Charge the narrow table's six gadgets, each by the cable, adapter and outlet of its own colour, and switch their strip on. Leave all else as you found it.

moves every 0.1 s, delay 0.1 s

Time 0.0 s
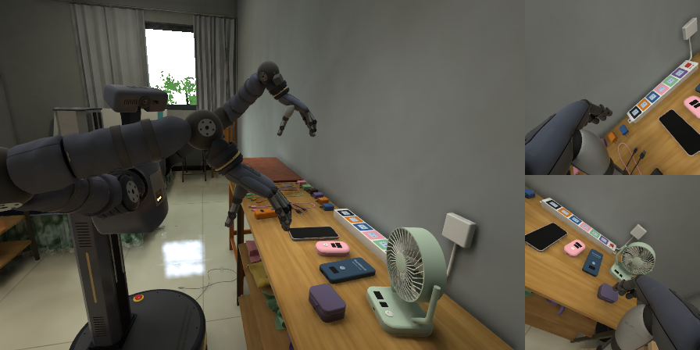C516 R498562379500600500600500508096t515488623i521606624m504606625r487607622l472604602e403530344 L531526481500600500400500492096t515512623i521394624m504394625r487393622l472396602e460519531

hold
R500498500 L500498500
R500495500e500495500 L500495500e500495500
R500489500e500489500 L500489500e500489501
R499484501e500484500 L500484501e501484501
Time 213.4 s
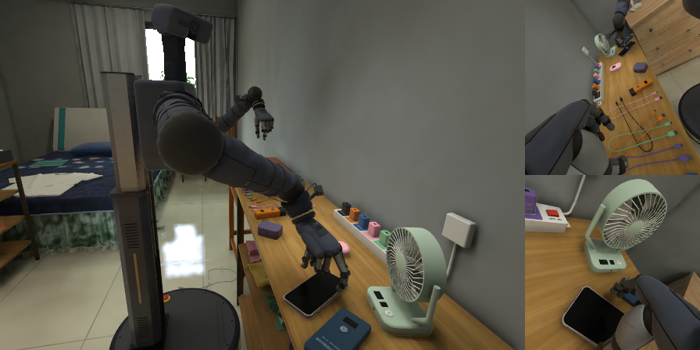C516 R538598387500600500571501430083t515498625i524596626m506596625r490540566l478539560e473515348 L501541563500600500452500588028t515483624i515424625m507457574r490460566l479461560e437543610

R494498524500482500500t500509499i500489500m500488500
R494497526500481500500t500509500i500488500m500488500
R494497526500480500500t500510500i500495500m500495500
R493497525500480500500t500504500i500495500m500495500
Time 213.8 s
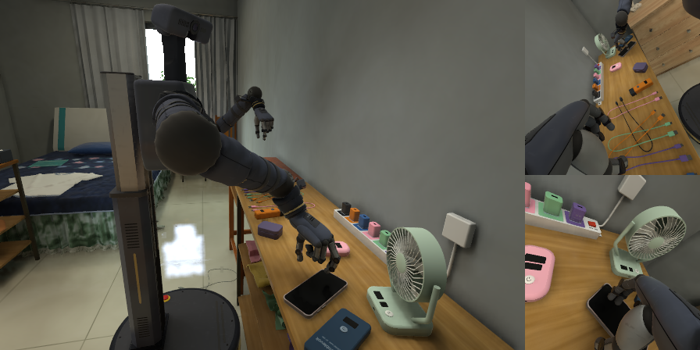C516 R535597399500600500589500455053t515511625i524580626m506580625r490540566l478539560e473515348 L501541563500600500452500588028t515483624i515424625m507457574r490460566l479461560e437543610

R493497525500480500500t500502500
R493497525501480500500t500498500i500499500m500499500
R494497525501481500500t500510499i499494499m500495499r500500499l501500499
R494497525500481500500t500503500i500499500m500499500r500500499l501500500
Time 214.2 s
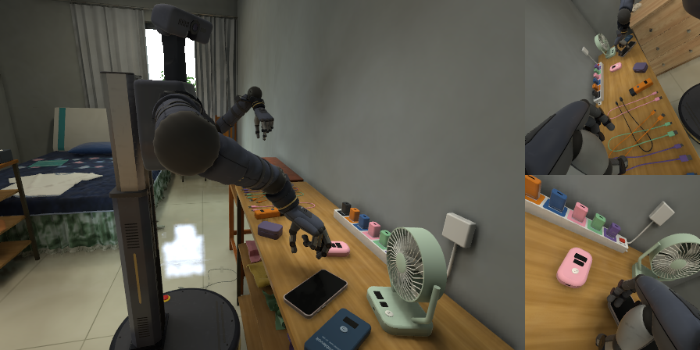C516 R532596409500600500599500483049t515514625i524578625m506578625r490540566l479539560e472516348 L501541563500600500452500588028t515483624i515424625m507457574r490460566l479461560e437543610

R494497526500480500500t500510499i500495499m500495499l500500499
R494497526501480500500t500497500i500502500m500502500r500500501l500500501
R493497525501481500500i500502500
R493498525500481500500
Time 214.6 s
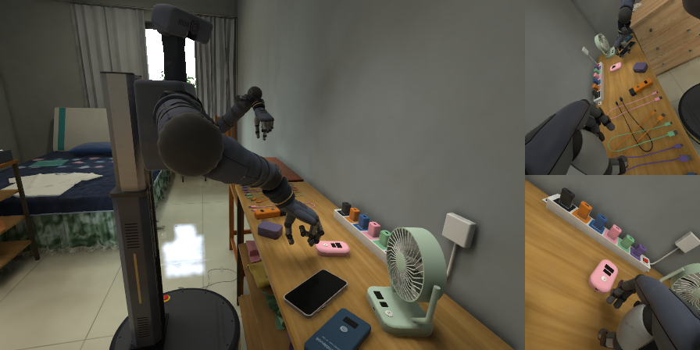C516 R530594421500600500599500512044t515518624i523576625m506577625r490540566l479539560e474516348 L501541563500600500452500588028t515483624i515424625m507457574r490460566l479461560e437543610

R493498525500480500500t500498500
R494497525500480500500r500500499e509500503
R494497525501481500500e511498504
R494497525501481500500
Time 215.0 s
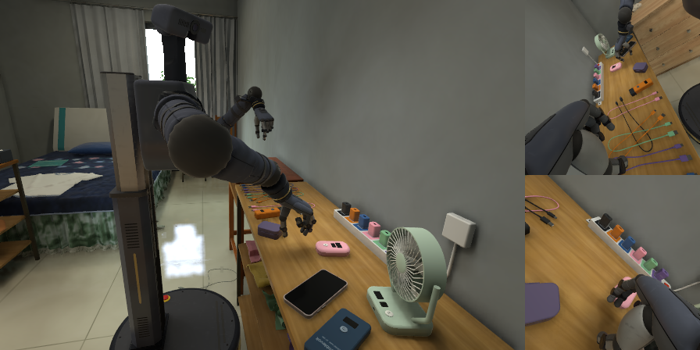C516 R527594430500600500593500537046t515516624i524577625m506578625r490540566l479539560e477517349 L501541563500600500452500588028t515483624i515424625m507457574r490460566l479461560e437543610

R494497525500481500500
R494497525500481500500
R494497526501480500500
R494497525501480500500
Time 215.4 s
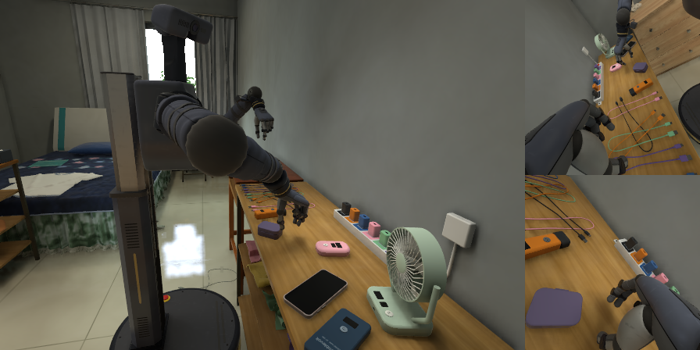C516 R524592441500600500579500562047t515516624i524577625m506578625r490540566l479539560e483517352 L501541563500600500452500588028t515483624i515424625m507457574r490460566l479461560e437543610

R494497525500481500500
R493498525500481500500
R493498525500480500500
R494497525500480500500
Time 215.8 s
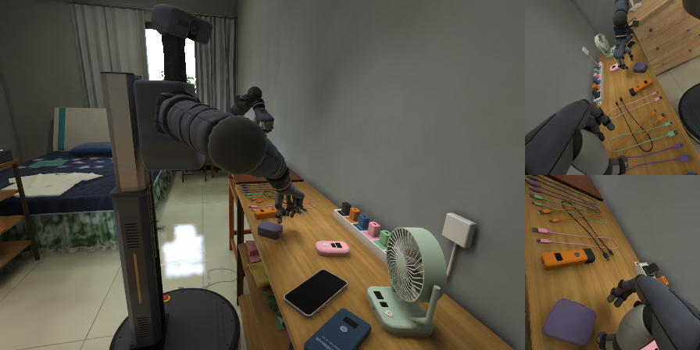C516 R521591453500600500554500584047t515516624i524577625m506578625r490540566l479539560e492517358 L501541563500600500452500588028t515483624i515424625m507457574r490460566l479461560e437543610

R494497526500481500500
R494497526501481500500e524493519
R493497525501480500500
R494497525500480500500
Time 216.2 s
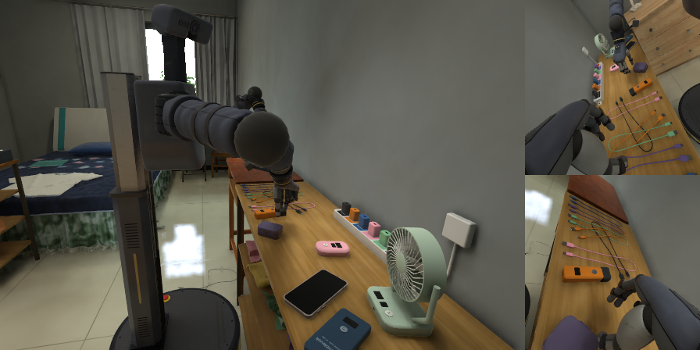C516 R519590463500600500531500595047t515516624i524577625m506578625r490540566l479539560e500516364 L501541563500600500452500588028t515483624i515424625m507457574r490460566l479461560e437543610

R493497525500481500500
R494497525500481500500
R494498525500480500500
R493498525500480500500
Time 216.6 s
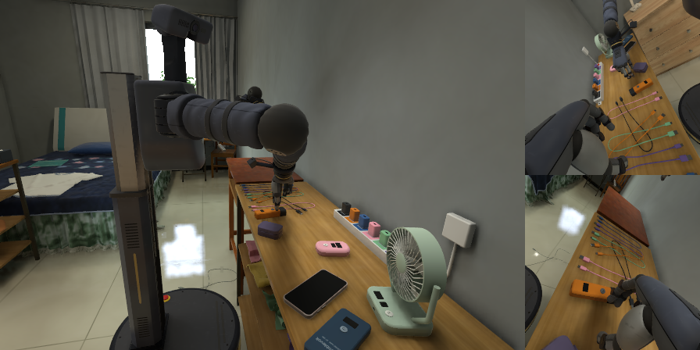C516 R516589473500600500502500600047t515516624i524577625m506578625r490540566l479539560e510512374 L501541563500600500452500588028t515483624i515424625m507457574r490460566l479461560e437543610

R493497525501481500500
R494497525501481500500
R494500523500482500500
R495506518500487500500e512504524
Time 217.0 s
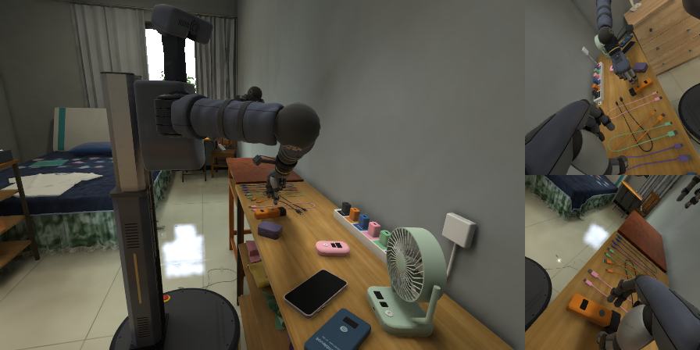C516 R513588485500600500471500596047t515516624i524577625m506578625r490540566l479539560e519513389 L501541563500600500452500588028t515483624i515424625m507457574r490460566l479461560e437543610

R497511512500493500500e508505517
R499508505
hold
hold
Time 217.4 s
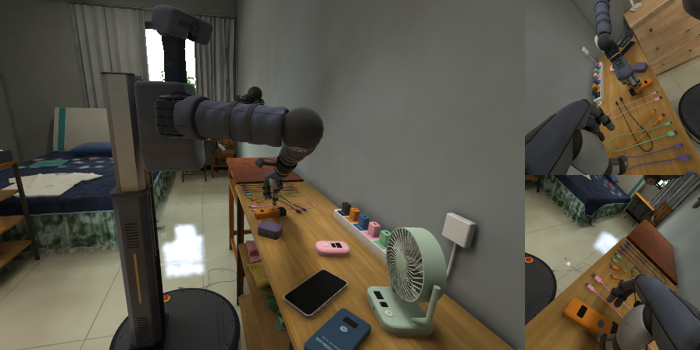C516 R512591489500600500465500594047t515516624i524577625m506578625r490540566l479539560e521514393 L501541563500600500452500588028t515483624i515424625m507457574r490460566l479461560e438544610

hold
R499512500502501499500
R499523500503502498500
R500525499
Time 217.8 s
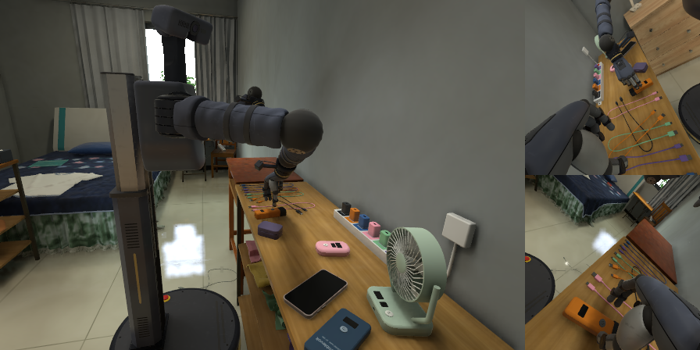C516 R511595489501600502466499594047t515516624i524578625m506578625r490540566l479539560e521515393 L501541564500600500452500588028t515483624i515424625m507457574r490460566l479461560e437544610

R500521500502501499500
R500518500
R499514500
R500508500
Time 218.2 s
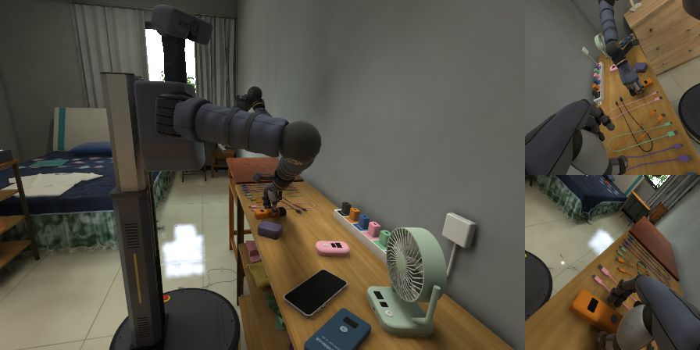C516 R512603489502600504467497594047t515516624i524578625m506578625r490540566l479539560e521521393 L501541563500600500452500588028t515483624i515424625m507457574r490460566l479461560e437544610

hold
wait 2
Rt500505500i500495500m500496500
hold
Rt500505500i500495500m500496500
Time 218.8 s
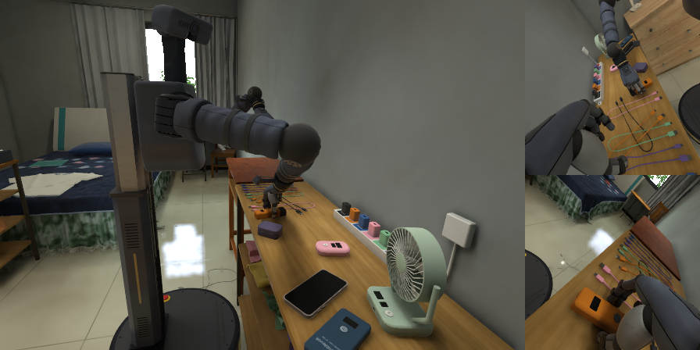C516 R512605489502600504467497594043t515518624i524575625m506576625r490540566l479539560e521522394 L501541563500600500452500588028t515483624i515424625m507457574r490460566l479461560e437544610

Rt500504500i500495500m500496500
Rt500504500i500495500m500496500
Ri500495500m500496500
Rt500504500i500495500m500496500
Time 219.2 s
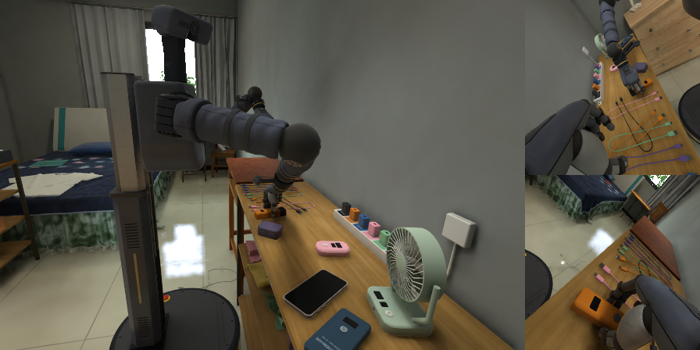C516 R512605489502600504467497594034t515522624i524570625m506572625r490540566l479539560e521522394 L501541563500600500452500588028t515483624i515424625m507457574r490460566l479461560e437544610

Rt500499500i500501500m500496500
Rt500501500i500499500m500501500
Rt501513497i499494498m500496498r500500499l500501498
Rt502525493i499488497m500491497r500500497l501500497
